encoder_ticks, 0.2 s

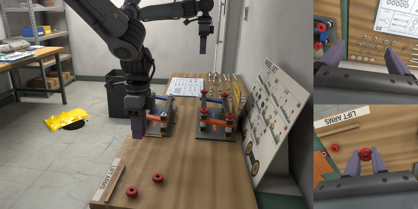R joints -40 62 -20 111 -33 -39 86, 127 -385 920, 0 0 -100, 4 100 0, 28. L joints -24 0 2 125 2 -101 -5, 292 261 1049, 0 0 -100, 0 100 0, 94. Torso joints 698. Base. Camera 298 -998 1267, -17 91 -38, 98 19 -1
1593,2758,1821,3312,1676,1602,3022,28,1778,2043,2073,3471,2076,895,1995,94,698,0,0,2048

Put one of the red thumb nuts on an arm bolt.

1627,2726,1767,3360,1675,1521,2940,18,1778,2043,2073,3471,2076,895,1995,94,698,0,0,2048
